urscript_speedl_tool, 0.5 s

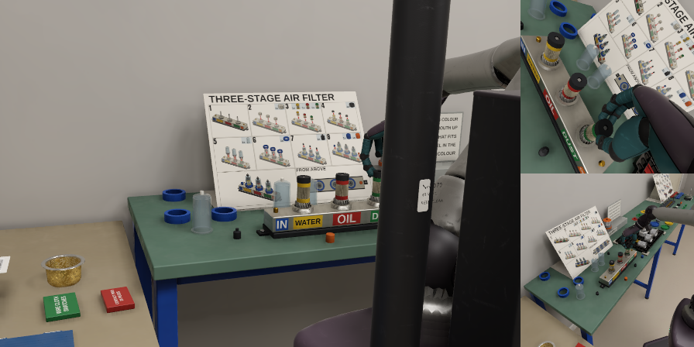R 268 289 1242, 1 100 -1, -77 1 64, 19, tips 14 30 124, 25 63 125, 6 64 125, -10 41 57, -21 40 52. Base. Camera 409, 0 23 97, 100 -2 0

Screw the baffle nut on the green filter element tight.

speedl(in_tool([0.003, 0.000, 0.001, 0.01, 0.02, 1.68]), a=5)
rq_move(245)
set_thumb([0.000, 0.000, -0.002])
set_index([0.000, 0.000, 0.000])
set_middle([0.000, 0.000, 0.000])
set_ring([0.001, 0.002, -0.002])
set_little([-0.001, 0.002, -0.002])
set_base([0.000, 0.000, 0.000])
